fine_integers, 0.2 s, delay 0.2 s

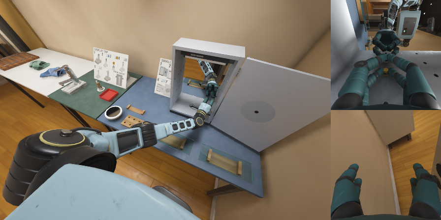R -76 -239 616, -89 -22 -40, -1 89 -46, 112, tips 19 -66 131, 19 66 131, -19 66 131, -19 -66 131. L 723 45 965, 100 -9 0, 0 0 100, 0, tips 19 8 131, 19 -5 131, -19 -12 131, -19 12 131. Base. Camera 120 38 1478, 56 33 -76, 50 -87 0
-7606,-23927,61589,-2866,-19988,4948,11170,1857,-6585,13115,1857,6573,13120,-1857,6573,13120,-1857,-6570,13121,72273,4535,96501,12502,11454,11423,0,1880,839,13066,1857,-477,13081,-1857,-1173,13142,-1857,1243,13123,0,0,0

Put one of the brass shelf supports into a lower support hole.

-7598,-23909,61599,-2876,-19999,4957,11170,1857,-6583,13116,1857,6567,13122,-1857,6567,13122,-1857,-6567,13123,72296,4547,96549,12502,11451,11423,2699,1879,2158,13130,1857,-2182,13102,-1857,-1973,13134,-1857,1914,13106,3,-2,0
